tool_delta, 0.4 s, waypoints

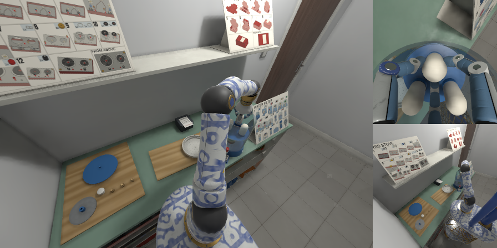R 346 518 607, 16 95 26, 51 15 -85, 35, tips 0 -26 146, 22 12 146, -22 13 145. Base. Camera 1622, 0 69 73, 100 0 0

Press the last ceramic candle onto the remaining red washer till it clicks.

R499501505500500500485t500522490i475484485m525484485 B500500500
